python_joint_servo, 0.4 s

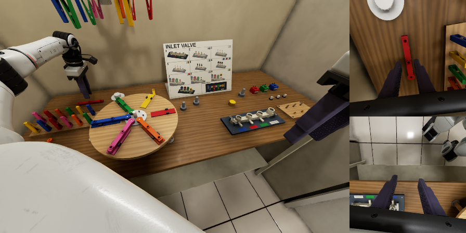R joints 131 35 -107 101 124 -92 27, 407 -145 232, 0 0 -100, -57 82 0, 50. L joints 99 72 -101 44 -96 92 -77, 391 722 63, -11 13 -99, -75 -66 -1, 30. Torso joints 324. Base. Head 28 46. Camera 141 38 444, 61 33 -72, 47 -88 0
right.servo_j([2.295, 0.604, -1.867, 1.768, 2.170, -1.605, 0.475])
right.gripper.move(0.050)
left.servo_j([1.733, 1.258, -1.762, 0.776, -1.679, 1.612, -1.343])
left.gripper.move(0.030)
torso.move(0.324)
base.move(0.000, 0.000, 0.000)
head.move(0.489, 0.801)

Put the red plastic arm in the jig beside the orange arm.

left.servo_j([1.634, 1.264, -1.765, 0.785, -1.632, 1.524, -1.325])
